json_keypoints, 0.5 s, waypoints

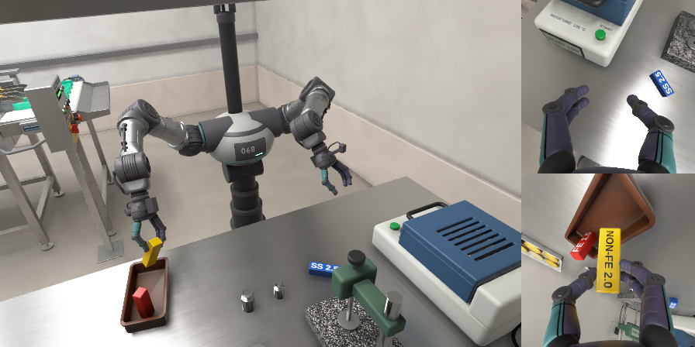R 464 -361 111, 56 -2 -83, -53 77 -37, 19, tips 0 -15 96, 8 17 97, -8 15 97. L 491 97 139, 59 24 -77, 38 -93 0, 40, tips 0 26 96, 8 -25 97, -8 -25 97. Camera 1044 -317 593, -80 30 -52, 38 92 -6
{"right": {"points": [396.9, -359.2, 211.0, 474.0, -376.2, 118.5, 453.3, -345.9, 104.1], "thumb": [0.0, -14.8, 96.0], "index": [7.6, 16.5, 97.0], "middle": [-7.6, 15.1, 96.9]}, "left": {"points": [419.9, 68.1, 231.6, 502.0, 69.4, 139.1, 479.4, 125.0, 139.3], "thumb": [0.0, 26.0, 96.0], "index": [7.6, -25.3, 97.2], "middle": [-7.6, -25.3, 96.7]}}

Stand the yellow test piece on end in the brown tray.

{"right": {"points": [391.0, -404.3, 174.0, 485.1, -409.8, 98.8, 480.0, -386.1, 94.7], "thumb": [0.0, -0.9, 89.9], "index": [7.6, 5.4, 93.3], "middle": [-7.6, 3.9, 93.2]}, "left": {"points": [420.0, 68.4, 231.6, 502.2, 69.6, 139.1, 479.5, 125.4, 139.3], "thumb": [0.0, 26.4, 96.0], "index": [7.6, -25.6, 97.2], "middle": [-7.6, -25.1, 96.4]}}
